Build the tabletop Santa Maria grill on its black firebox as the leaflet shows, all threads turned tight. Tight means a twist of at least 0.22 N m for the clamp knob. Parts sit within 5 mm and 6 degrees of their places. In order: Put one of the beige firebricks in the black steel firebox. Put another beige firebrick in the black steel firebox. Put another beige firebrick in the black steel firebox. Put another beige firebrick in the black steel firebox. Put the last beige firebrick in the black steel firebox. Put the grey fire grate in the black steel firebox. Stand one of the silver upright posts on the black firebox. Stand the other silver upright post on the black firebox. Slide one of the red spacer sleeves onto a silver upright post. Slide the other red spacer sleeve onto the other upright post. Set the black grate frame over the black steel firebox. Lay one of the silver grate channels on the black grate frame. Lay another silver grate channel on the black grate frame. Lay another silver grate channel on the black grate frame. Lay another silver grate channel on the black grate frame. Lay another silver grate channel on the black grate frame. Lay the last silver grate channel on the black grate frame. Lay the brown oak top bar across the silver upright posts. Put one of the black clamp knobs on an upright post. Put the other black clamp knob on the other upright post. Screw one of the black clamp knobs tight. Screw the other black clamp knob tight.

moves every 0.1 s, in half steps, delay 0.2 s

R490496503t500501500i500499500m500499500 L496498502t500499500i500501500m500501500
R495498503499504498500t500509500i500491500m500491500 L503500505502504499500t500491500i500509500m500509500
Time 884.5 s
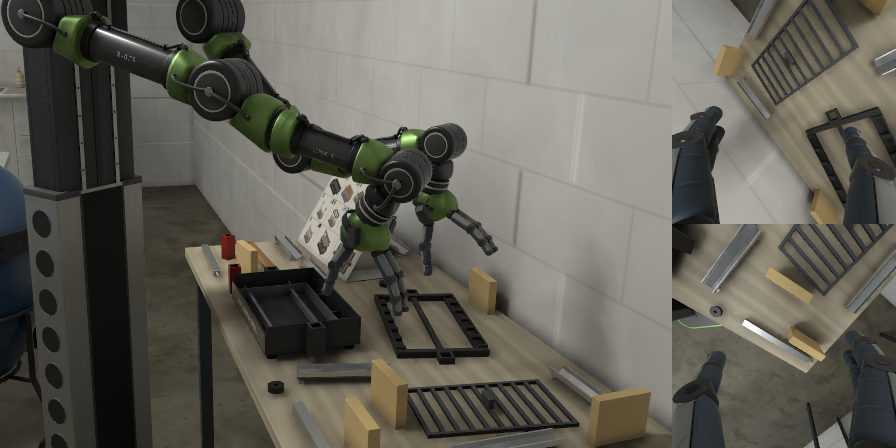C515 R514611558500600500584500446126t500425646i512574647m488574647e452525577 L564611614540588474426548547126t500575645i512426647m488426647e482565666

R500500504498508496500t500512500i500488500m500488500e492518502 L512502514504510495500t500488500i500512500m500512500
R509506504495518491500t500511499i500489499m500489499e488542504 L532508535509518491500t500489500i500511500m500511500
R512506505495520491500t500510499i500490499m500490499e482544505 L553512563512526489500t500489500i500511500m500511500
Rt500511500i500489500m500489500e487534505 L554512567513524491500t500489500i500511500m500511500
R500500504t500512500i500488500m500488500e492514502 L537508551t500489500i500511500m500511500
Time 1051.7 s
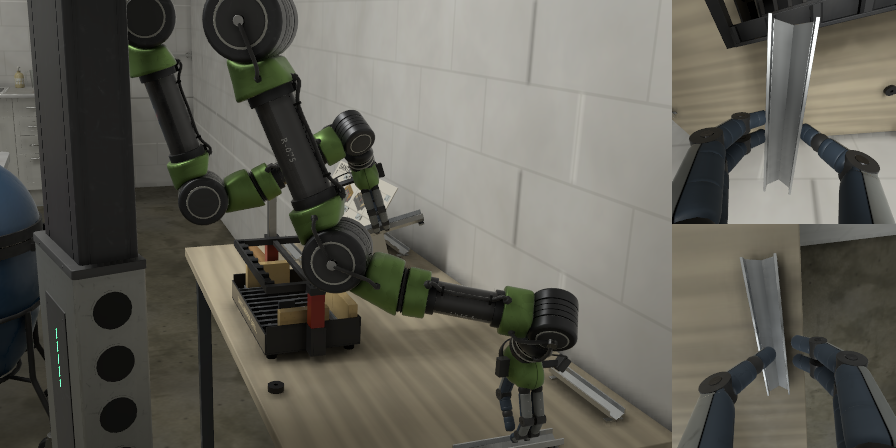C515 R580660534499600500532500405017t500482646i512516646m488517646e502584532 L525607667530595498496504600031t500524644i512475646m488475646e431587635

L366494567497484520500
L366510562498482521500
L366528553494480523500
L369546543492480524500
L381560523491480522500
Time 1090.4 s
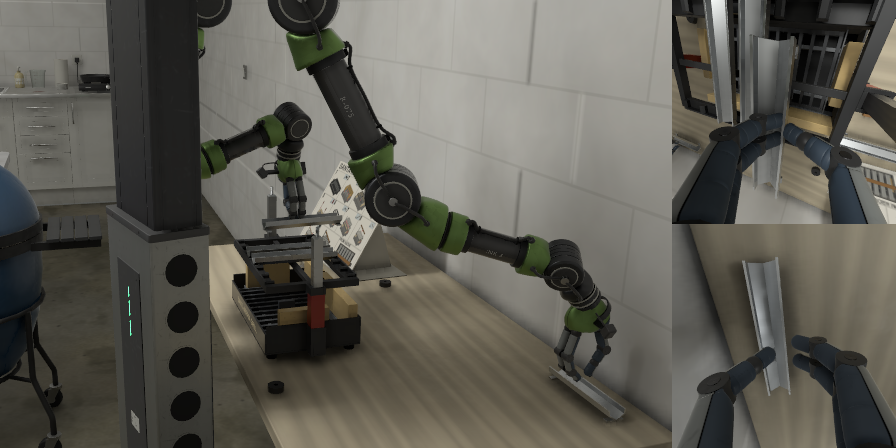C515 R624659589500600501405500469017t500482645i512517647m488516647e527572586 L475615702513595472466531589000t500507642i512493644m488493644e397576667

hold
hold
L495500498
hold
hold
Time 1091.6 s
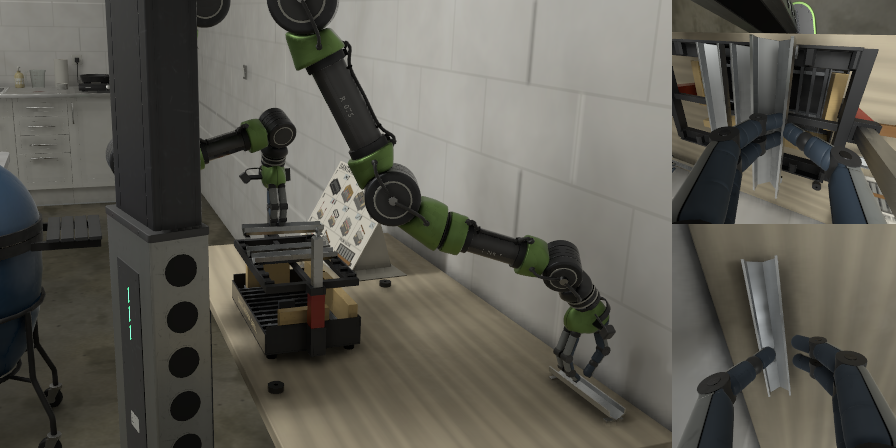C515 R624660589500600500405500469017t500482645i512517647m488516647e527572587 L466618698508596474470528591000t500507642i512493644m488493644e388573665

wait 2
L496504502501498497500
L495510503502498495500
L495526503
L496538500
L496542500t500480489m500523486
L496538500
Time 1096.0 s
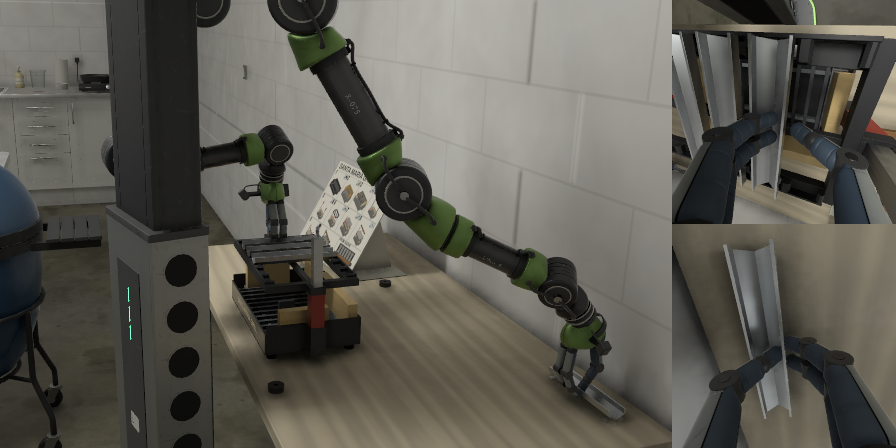C515 R624669590500600499405500469000t500491646i512507647m488508647e532570587 L466628699511596474470528591014t500516645i512485646m488485646e386571664

R498442501500496500500 L499450512499496498500
R495410503502492499500t500508496i500492496m500494497 L504442516500494496500t500505500i500495500m500495500
R480382510503484501500 L519450515500492491500t500513500i500487500m500487500
R459370521504474503500t500510496i500491497m500493497 L536464513502488486500t500519500i500481500m500481500
R433376536503468505500 L554476513502482481500
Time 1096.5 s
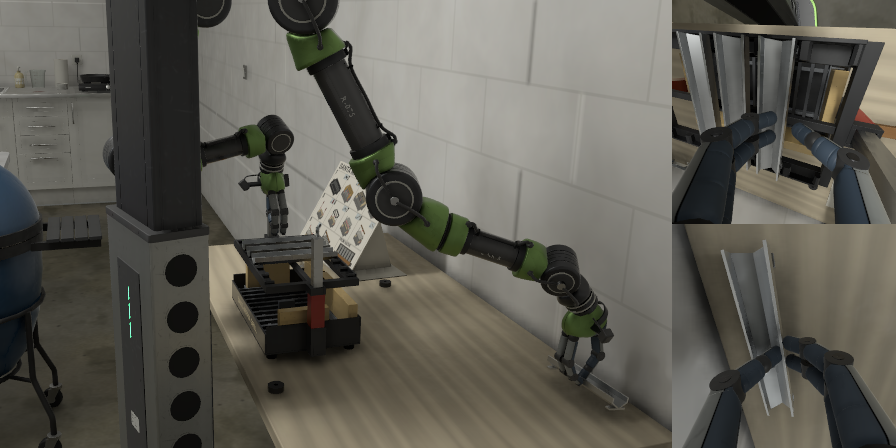C515 R624660590500600500406500467000t500491646i512507647m488508647e527572587 L466621700512596475468528591019t500519645i512482646m488483647e387572663

R409392551503464505500t500512495i500490496m500492497 L567478517502476477500
R390414561504464507500 L578476525501470475500
R378432569504464507500t500513494i500489495m500490496 L587472534499464471500
R372448575503466505500 L589472546499460471500
R369458578503466505500t500515493i500488494m500489495 L586472557497458472500
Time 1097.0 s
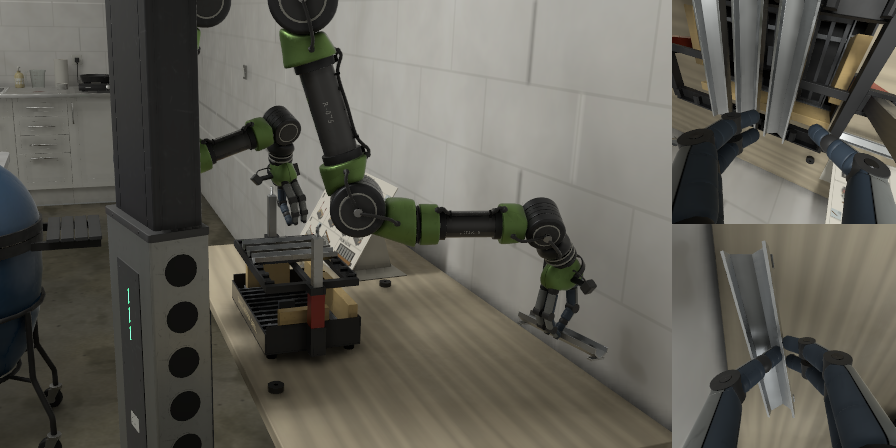C515 R610639598497600501415498448000t500492646i512506647m488508647e511578588 L478615704528594478460532586053t500536645i512465646m488465647e392574665

R366466580503468505500 L576478569496454475500
R366470580503468505500t500516492i500487494m500488495 L567484582494452480500
R367470582503470505500t500517491i500486493m500487494 L556494597493450486500
R369468583502470504500 L548506610491450491500
R369466583502468504500t500518490i500485492m500486493 L538518622491450496500
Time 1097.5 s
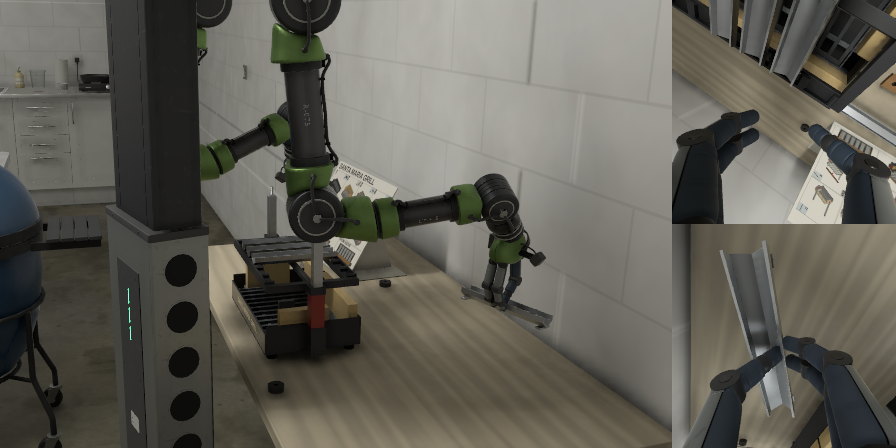C515 R585632613494600501428497431000t500492646i512506647m488507646e492581589 L495611716548587487443542571054t500536645i512465646m488465647e405579669

R369464583502468504500 L529530631489452501500
R368464581500466504500t500519490i500484492m500485493 L519538638489452505500
R369464578500464504500t500520489i500483491 L511542640489452510500
R368464575502460504500t500521488i500482491m500484492 L503546638489452513500
R364466572502458504500 L496546632489454517500
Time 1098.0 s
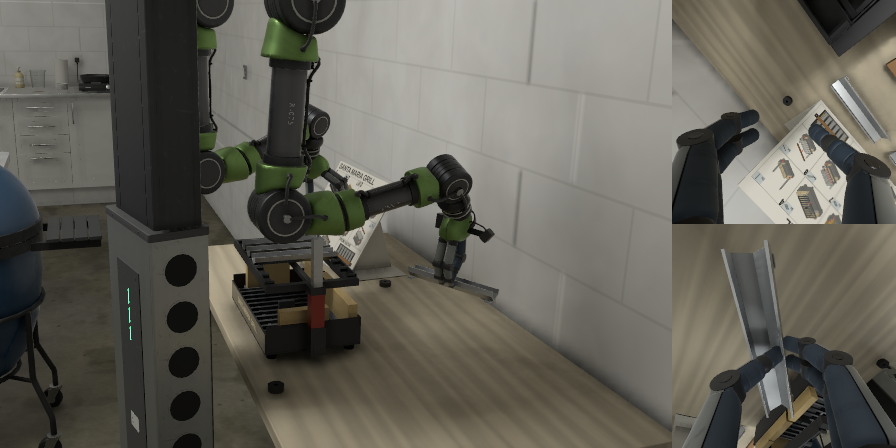C515 R560626629492600500444495417000t500492645i512506647m488507646e476581585 L502616741551586497424546546054t500536645i512465646m488465647e422581678

R361468567502454504500t500522487i500481490m500483491 L490550620488454520500
R357472562501452502500 L485554607487454523500
R355476554502448499500t500523486i500480489m500482490 L480562589488456524500
R352482549504448498500 L474568572487456527500
R353486542504446498500t500525485i500479488m500481490 L468576552488458529500
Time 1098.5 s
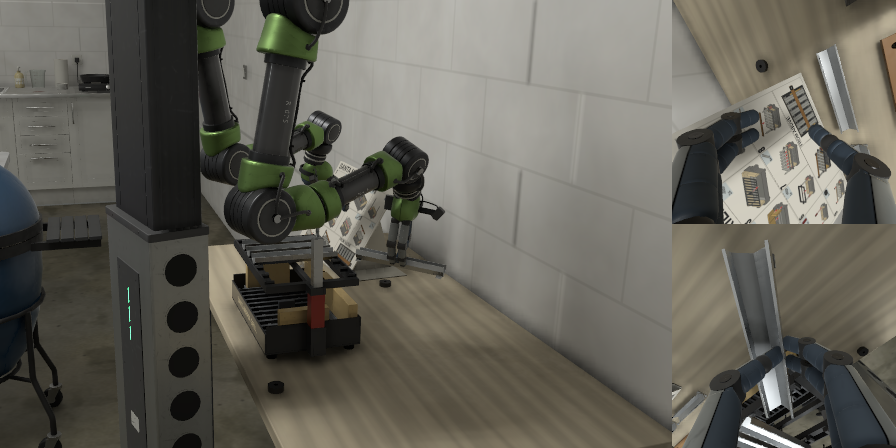C515 R534620642491600497470494405000t500492645i512506647m488507646e468579575 L501626765540591504409539516054t500536645i512465646m488465647e437580694

R350490536504446495500 L465582536489458531500
R350494532506446495500t500526484i500478488m500480489 L460590518489460531500
R352498527508448494500 L454598508489460531500
R360502520509452495500t500527483i500477487m500479489 L452600498489464531500
R371502517509456495500t500528482i500476486m500478488 L452598491490468528500
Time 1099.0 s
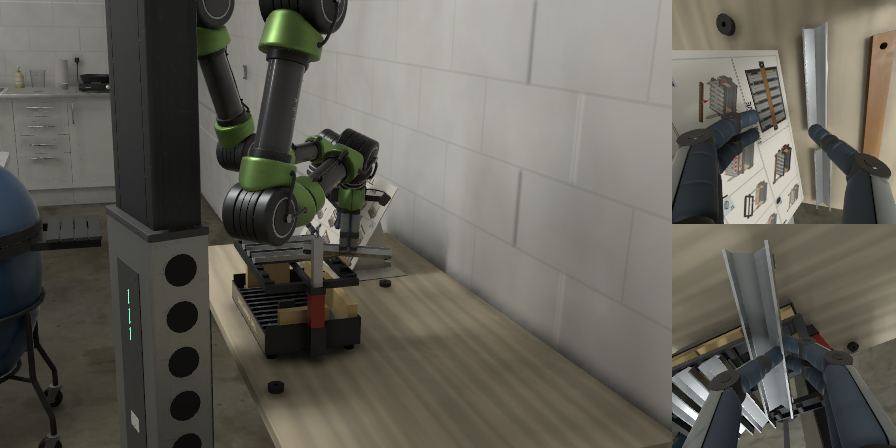C515 R507617650496600496504496400000t500492645i512506647m488507646e470576560 L494642774521598504403522487054t500536645i512465646m488465647e445575706

R398502512507464496500 L460580487494476523500
R426502509506474499500t500529481i500475486m500477487 L469560487495482516500
R457502504504484500500 L482536491498490510500
R478502500t500530480i500474485m500476487
Rt500531479i500473484m500475486
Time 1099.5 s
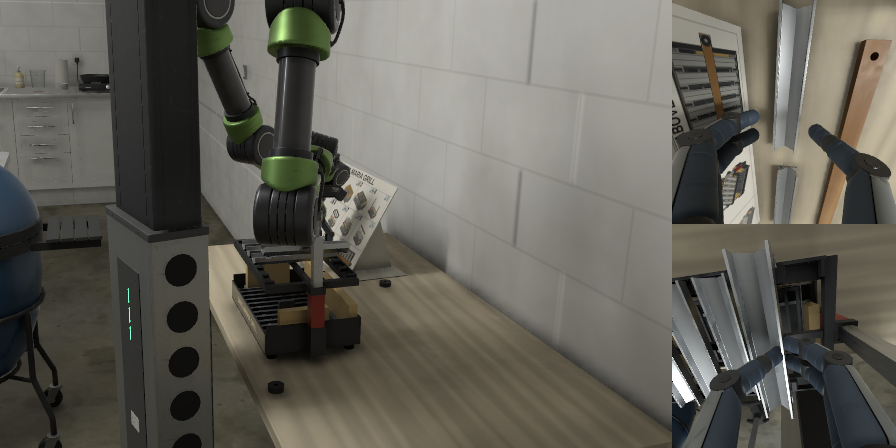C515 R486618653500600500529500404000t500492645i512506647m488507646e481574551 L486658773505600501405505469054t500536645i512465646m488465647e450572713

hold
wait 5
L498498496
hold
hold
hold
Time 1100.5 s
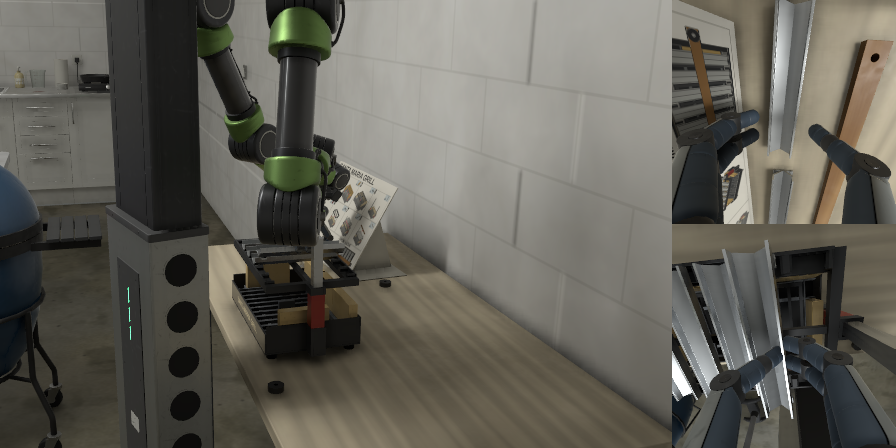C515 R484618653500600501531501405000t500493645i512506647m488507646e483574550 L485660772503600501406503467054t500536645i512465646m488465647e451571714

R499500498504500500500
R499500498507502501500
R498500496509502500500
R500500496509504500500
R499502494509502500500
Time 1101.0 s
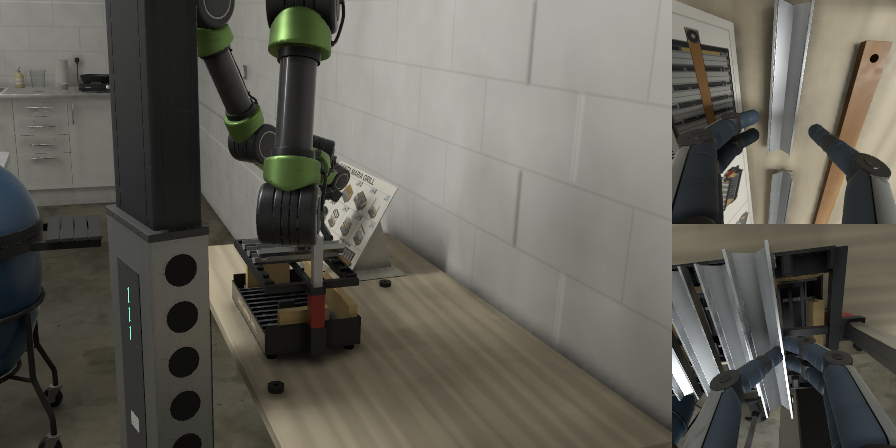C515 R484618653499600503531503405000t500493645i512506647m488507646e482573550 L485660772503600501406503467054t500536645i512465646m488465647e451571714

R499504494510504502500
R500506496510502502500 L499498498
R500510496510504502500
R498520496
R498530496
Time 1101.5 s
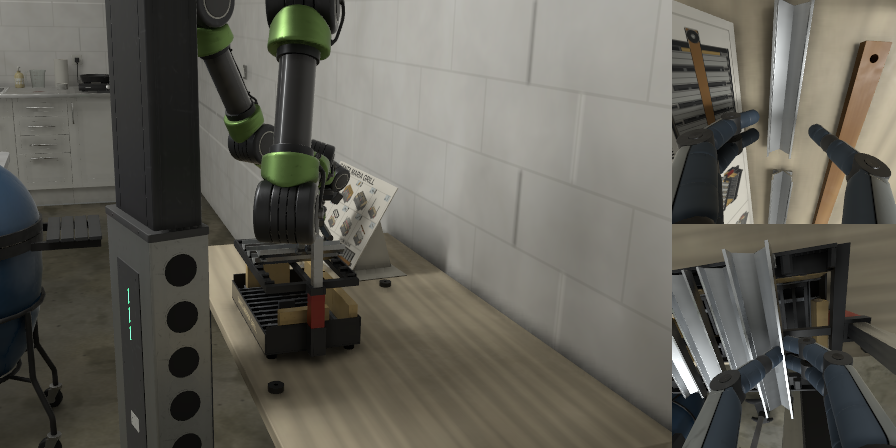C515 R485619653499600509529509405000t500493645i512506647m488507646e482571545 L485660772503600501406503467054t500536645i512465646m488465647e451571714

R497536499502500499500
R499534498
R499528498
R499524498
hold
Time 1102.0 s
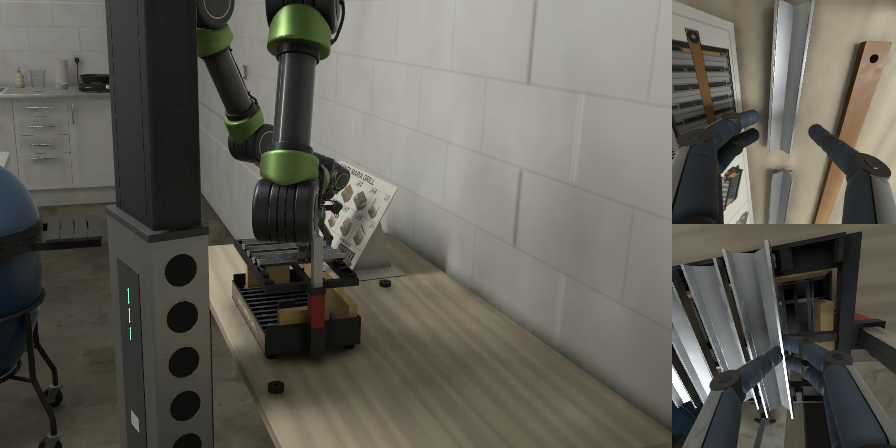C515 R485625653499599511528511405000t500493645i512506647m488507646e481570544 L485660772503600501406503467054t500536645i512465646m488465647e451571714

hold
L499498498
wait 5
R498500496
hold
hold
R498502496 L499510498
L502522499t500499500m500501500
L502534499t500495500i500503500m500504500
